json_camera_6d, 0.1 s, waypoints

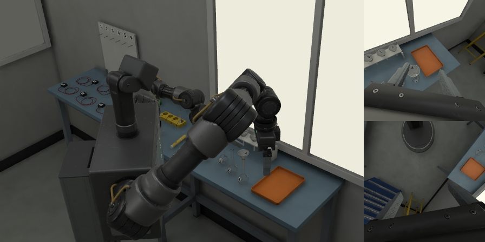R 254 119 1470, 7 84 54, -1 -54 84, 110. L 237 74 2001, 77 46 43, 7 62 -78, 70. Camera 1444, -7 -84 -54
{"right": {"position": [0.254, 0.119, 1.470], "rotation": [-0.998, 0.059, 0.030, -0.007, -0.542, 0.840], "gripper": 0.110}, "left": {"position": [0.237, 0.074, 2.001], "rotation": [0.630, -0.638, -0.444, 0.072, 0.617, -0.784], "gripper": 0.070}}

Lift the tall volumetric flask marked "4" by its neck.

{"right": {"position": [0.254, 0.119, 1.469], "rotation": [-0.998, 0.059, 0.030, -0.007, -0.542, 0.840], "gripper": 0.110}, "left": {"position": [0.227, 0.094, 2.018], "rotation": [0.540, -0.706, -0.458, 0.117, 0.602, -0.790], "gripper": 0.070}}
